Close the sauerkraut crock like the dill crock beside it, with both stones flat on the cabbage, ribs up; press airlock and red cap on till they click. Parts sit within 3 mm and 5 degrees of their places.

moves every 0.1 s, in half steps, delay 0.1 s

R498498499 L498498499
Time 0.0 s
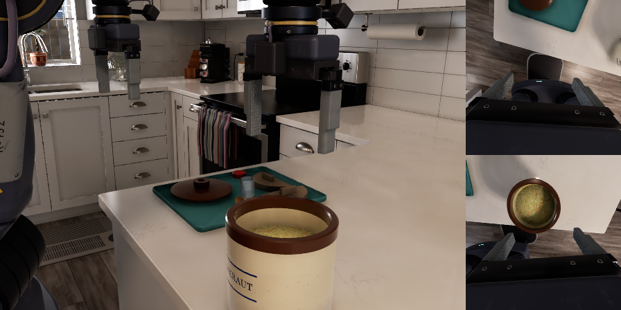C516 R513537384500600500566500425110e450489339 L441533459500600500566500425110e364485459

B502499494
B509496480
L498500499 B517492463
B522488450
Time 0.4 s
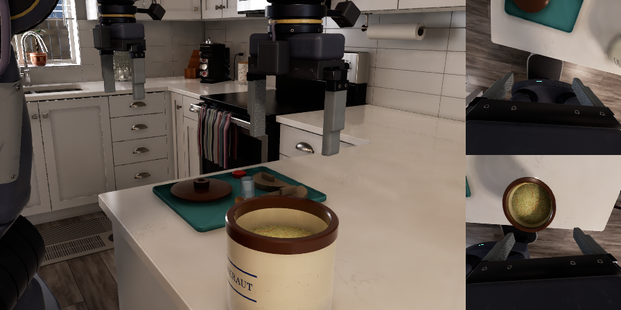C516 R515536380500600500563500422110e451489338 L446532458500600500563500422110e368485460

B525486442
B525486441
R496498499 B522489450
B516492462
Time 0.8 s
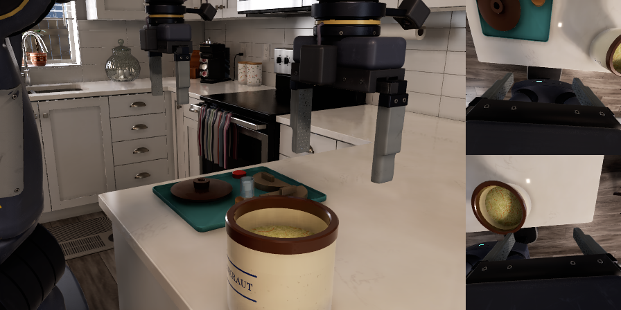C516 R524537362499600500551500414110e453489329 L467533449500600500551500414110e391485463

B508496480
hold
hold
hold
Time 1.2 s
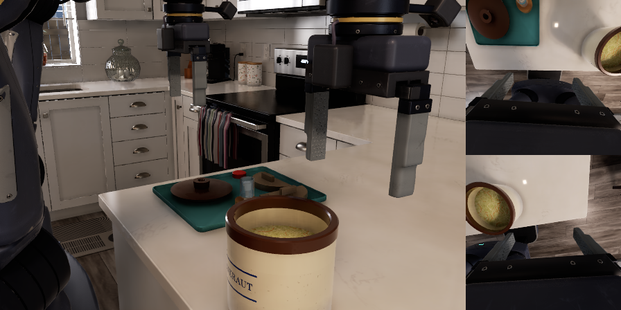C516 R525536352500600500544500410110e453489325 L475532444500600500545500410110e401485464

hold
hold
hold
hold
R507498483500502500500 L507508509500506500460
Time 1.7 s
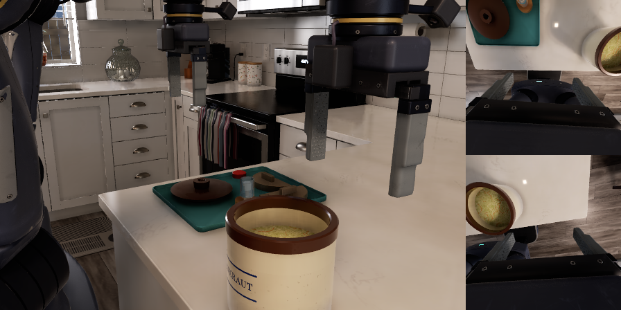C516 R526537353500600500544500410110e453489325 L476533444500600500545500410110e401485464

R516498462500506500500 L517518519500516498460
R528500440500508500500 L533530533501526496460
R534500426500510500500 L546542546501536496500
R530500436500510500500 L557550553501542496500
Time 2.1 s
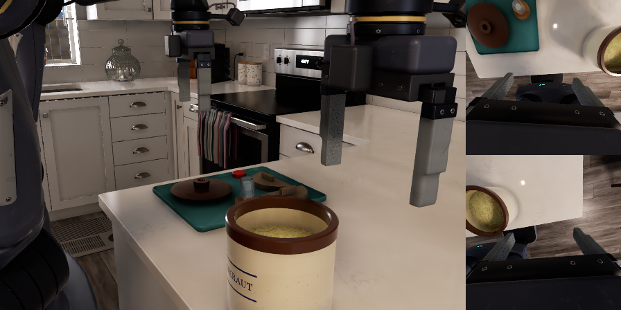C516 R529537345500600500541500409110e455490324 L480536448501600500534500406110e403486464

R519498456 L560552558501546496473
R507498479498502500500 L562550560501548494500
L563550562499548494500
R496498501 L562548560499546494500
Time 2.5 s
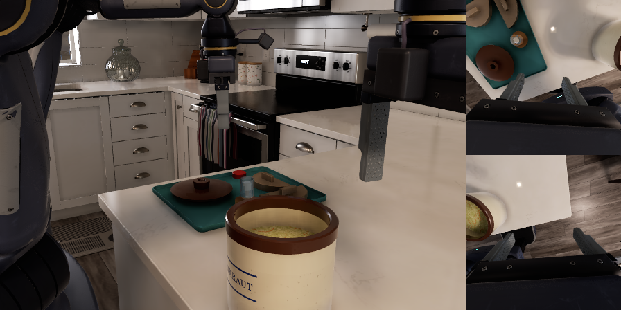C516 R535537335499600500537501407110e459492323 L494548460504600499501499400070e413490468

L563546560499546494500
L565544563499548494500
R498498500 L563544560499548496500
L563544562499548496500
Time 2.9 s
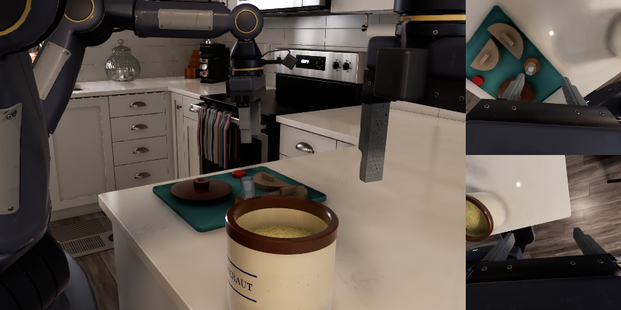C516 R535537335499600500537500407110e458492323 L508558473507600496466499406069e426497473

L565544563499548494500
L563546560499548494500
L558550556497548495500
L542554541497544495500
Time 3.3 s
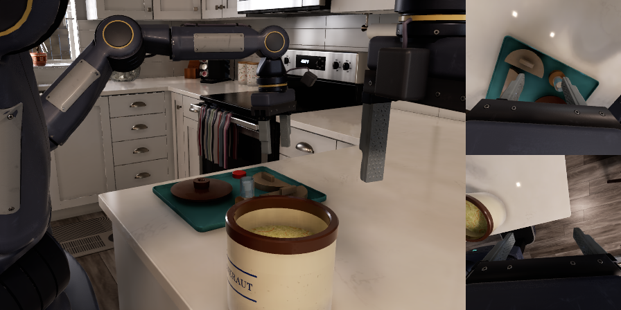C516 R535537335499600500537500407110e458492323 L523569487507599492434499425069e441511479

L526558526499540496500
L510546512501528496500
L504534503500518498500
L498516500498508498500
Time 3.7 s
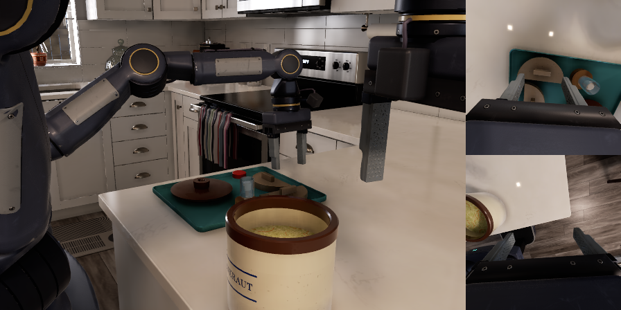C516 R535537335499600500537500407110e458491323 L530581493507599488415499447069e449523483

L498504500
hold
hold
hold
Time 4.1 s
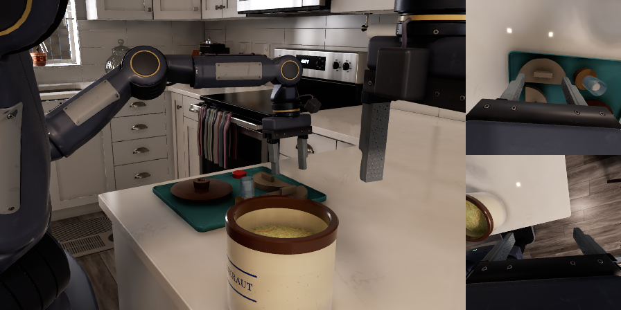C516 R535537335499600500537500407110e458491323 L530583493507599487414500450069e449524483

hold
R496498501 L496498499
R494496501 L494496499
hold
hold
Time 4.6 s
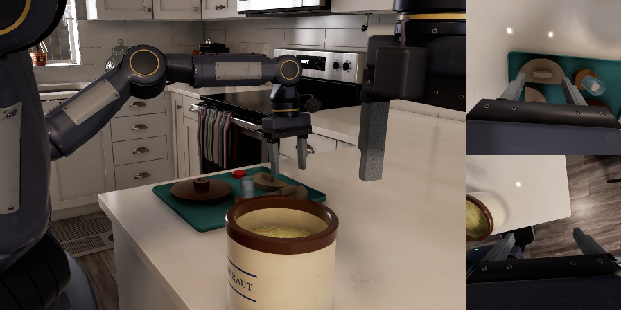C516 R534536335499600500537500407110e458491323 L530582493507599488414500450069e449524483

hold
L498516502502502500491
L499534504
L497544504500500500500
L497544504
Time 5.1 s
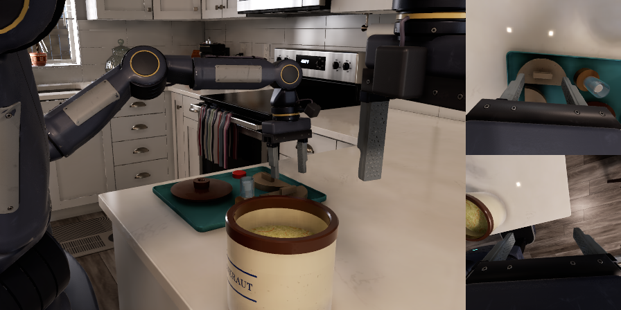C516 R534536335499600500537500407110e458491323 L530586493507599488413500450069e449524484

L498542502
L498534500
L498518500
hold
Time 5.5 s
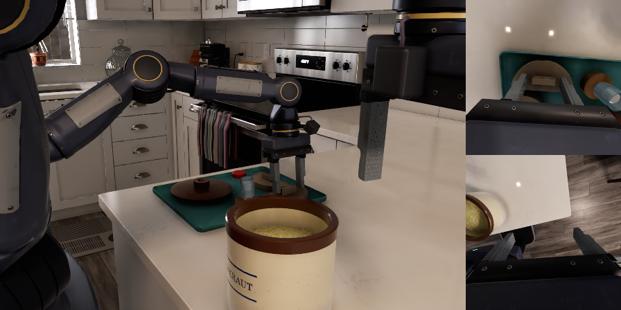C516 R534536335499600500537500407110e458491323 L530595494507599488413500450060e450527485

L496498501
L496498501500500500460
L498498502500500500460
L498498500500500500460
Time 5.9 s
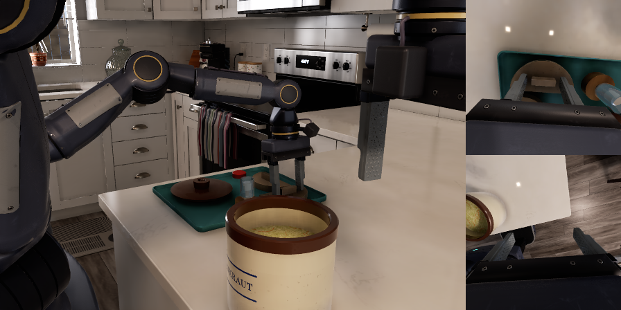C516 R534536335499600500537500407110e458491323 L530596494507599488413500450060e450527486

hold
hold
L498498500500500500460
L498498500500500498490
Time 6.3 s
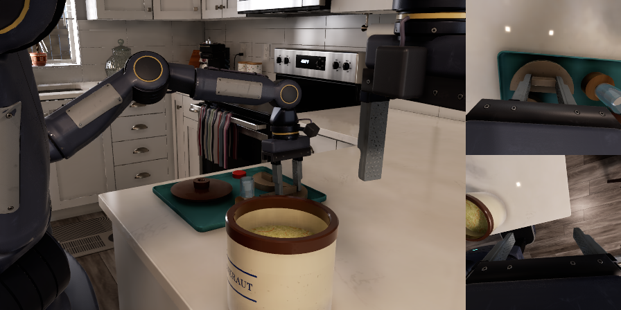C516 R534536335499600500537500407110e458491323 L530596494506599488413500450044e450527486

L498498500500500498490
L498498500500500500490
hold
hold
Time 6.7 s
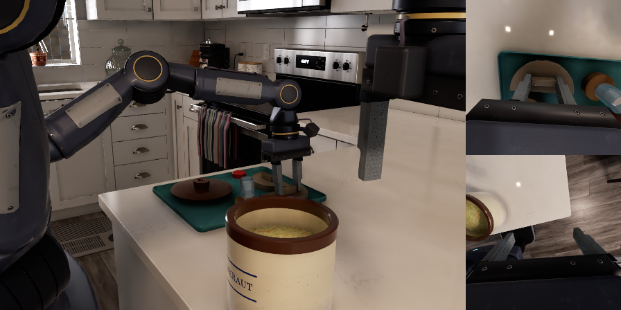C516 R534536335499600500537500407110e458491323 L530596494506599488413500450044e450527485

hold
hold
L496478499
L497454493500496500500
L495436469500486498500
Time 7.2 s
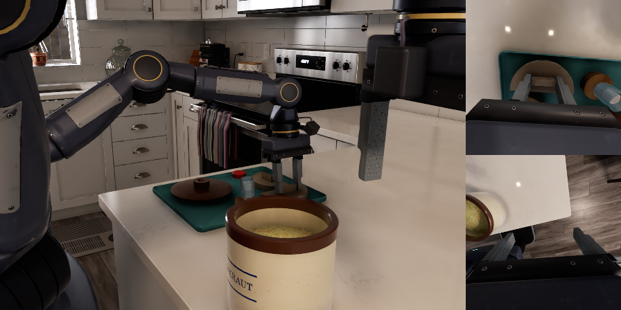C516 R534536335499600500537500407110e458491323 L530593494507599488414500450044e450526485

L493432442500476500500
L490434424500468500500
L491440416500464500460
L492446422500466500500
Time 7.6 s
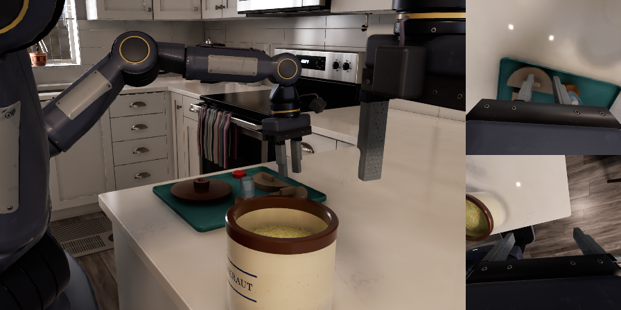C516 R534536335499600500537500407110e458491323 L529579480509599490425500434034e446517480

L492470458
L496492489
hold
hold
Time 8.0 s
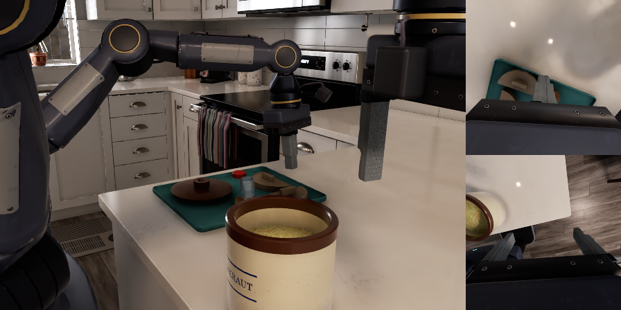C516 R534536335499600500537500407110e458491323 L528574473510599491433500425000e444511475

hold
L497500504500492500540
L498504510502484500540
L500506516502474502540
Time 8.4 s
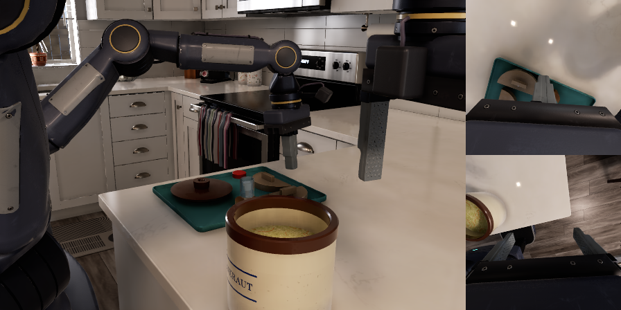C516 R534536335499600500537500407110e458491323 L528574473510599492436500423000e444511475

L499510522501462504540
L500514528501452504540
L499514530501448504531
L499514530501446506500
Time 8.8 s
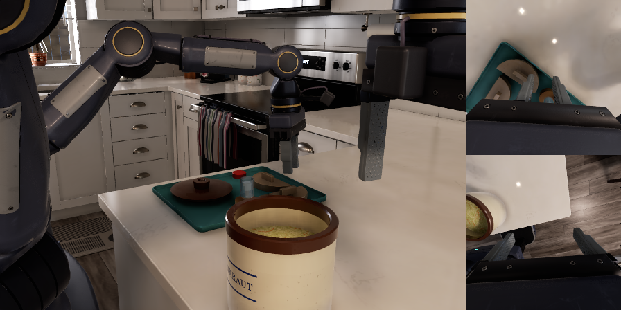C516 R534536335499600500537500407110e458491323 L529577477509599495458500409034e445512474

L499514530501444506500
L499516532501444506500
L499516532499444506500
L499516530499444504500
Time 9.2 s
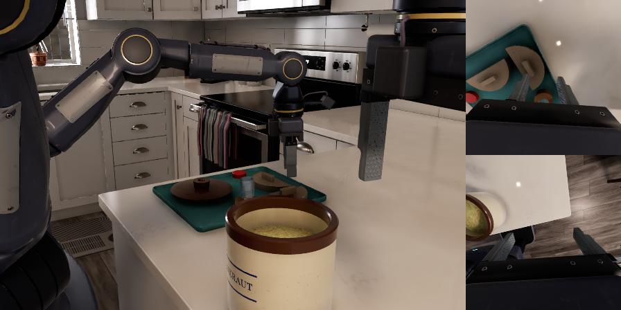C516 R534536335499600500537500407110e458491323 L529580485505600499504499400050e448515473

L497516530499446504500
L498514528499452506500
L499510522499458504500
L498506514500470502500
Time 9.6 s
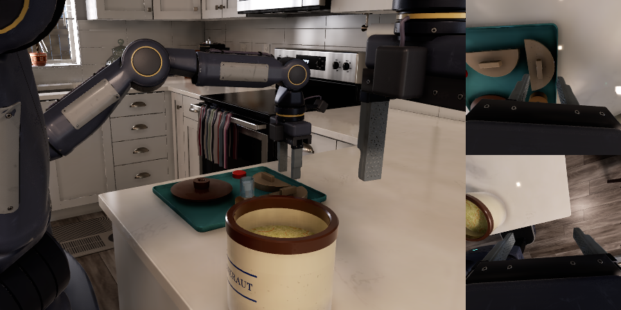C516 R534536335499600500537500407110e458491323 L530584491501600500542499409050e452520473

L496504510500482502500
L497502506500492502500
hold
hold
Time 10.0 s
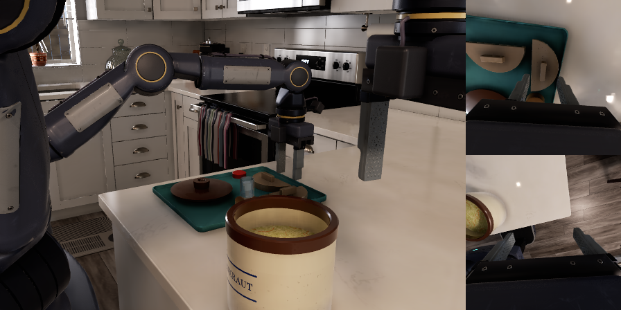C516 R534536335499600500537500407110e458491323 L530585493500600500553500415050e454522473

hold
L498510502502500498479
L498526502
L496536501
L496538501
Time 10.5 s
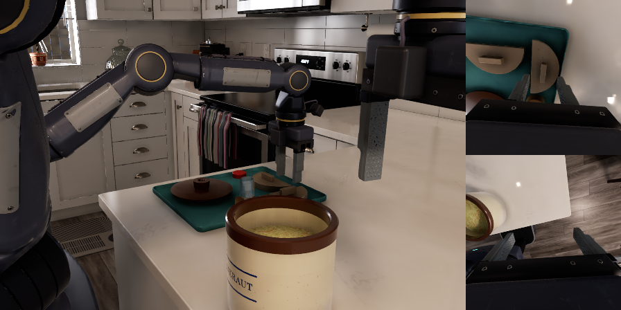C516 R534536335499600500537500407110e458491323 L530588493500600501553500415050e454522473

L498534502
L498526502
L498514502
hold
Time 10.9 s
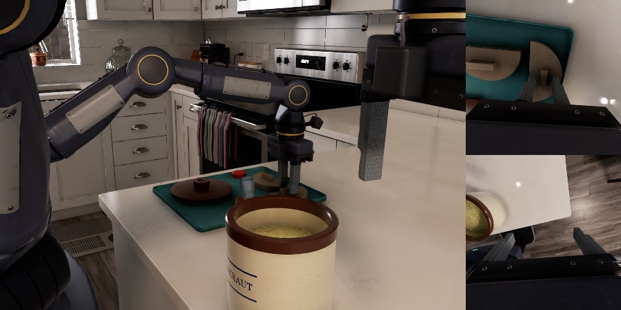C516 R534536335499600500537500407110e458491323 L530595493500600501553500415029e454523474

hold
L496498499500502500471
hold
hold
hold
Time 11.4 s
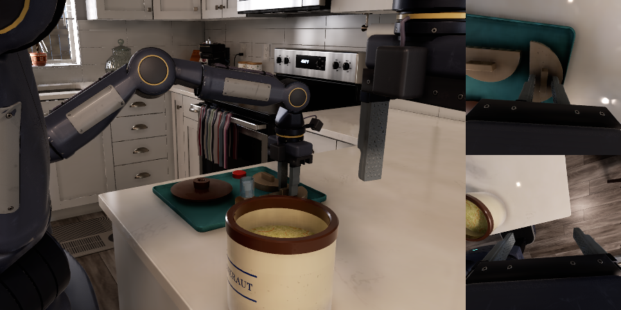C516 R534536335499600500537500407110e458491323 L529596493500600501552501415029e454523474

hold
hold
hold
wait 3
L498478500
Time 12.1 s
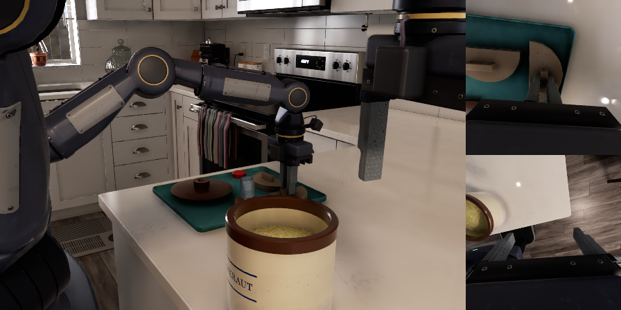C516 R534536335499600500537500407110e458491323 L529596493500600501552501415012e454523474

L497456493500496500500
L495438469500486498500
L492428444500476498500
L492430424500468500500
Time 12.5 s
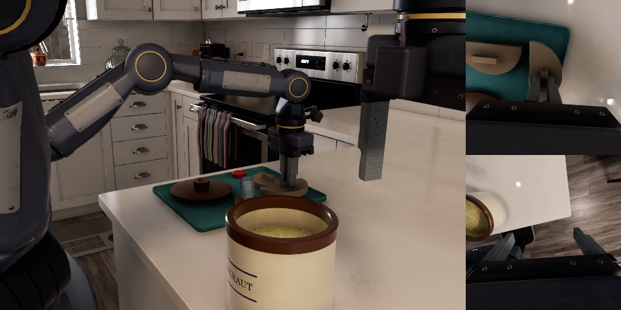C516 R534536335499600500537500407110e458491323 L529588490500600501556500417012e453520472

L491436416500464500500
L489438411500464500500
L489440413498464500500
L489442413498462500500
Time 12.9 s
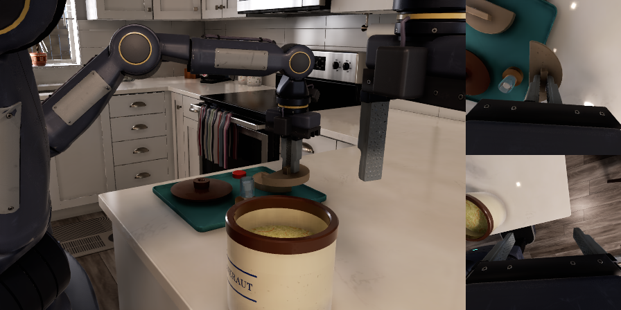C516 R534536335499600500537500407110e458491323 L528574472500600501575501434012e449511462

L489444411500462500500
L488450407500462500500
L489456403500462500500
L487462401500460500500
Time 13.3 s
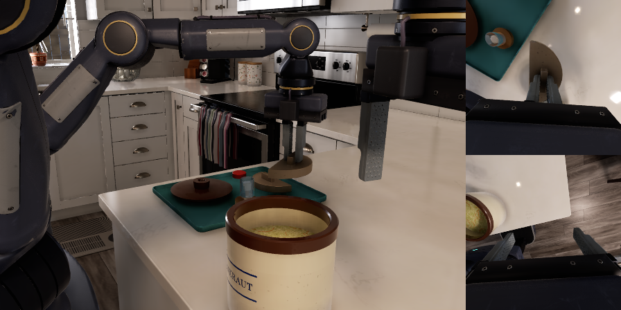C516 R534536335499600500537500407110e458491323 L526563453500600501591500458012e447507452

L487470399500460500500
L489476401500462500500
L489482399500462500500
L488488397500462498500
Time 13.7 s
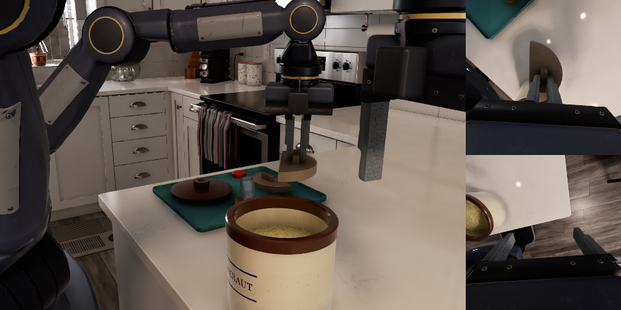C516 R534536335499600500537500407110e458491323 L524556430499600501599501487012e447505440

L486492397500464498500
L487494401498464500500
L489498401498464500500
L492498424500472500500
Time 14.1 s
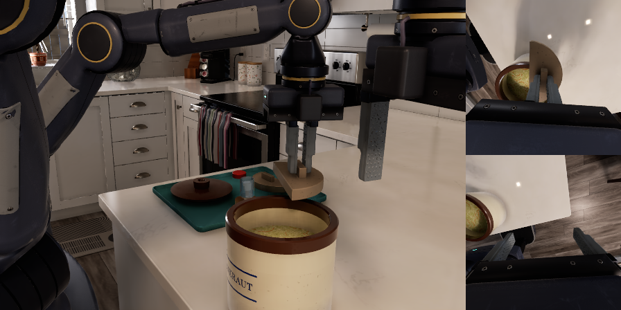C516 R534536335499600500537500407110e458491323 L522555407500600501599500515012e447508428

L492498448500482500500
L493496477500490500500
hold
hold
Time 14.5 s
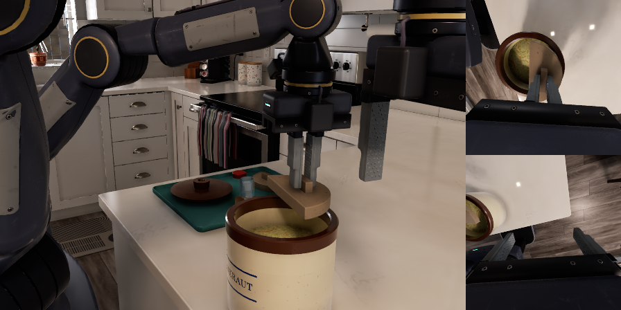C516 R534536335499600500537500407110e458491323 L521555395499600501595500530012e449512421

hold
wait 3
L495498503
hold
hold
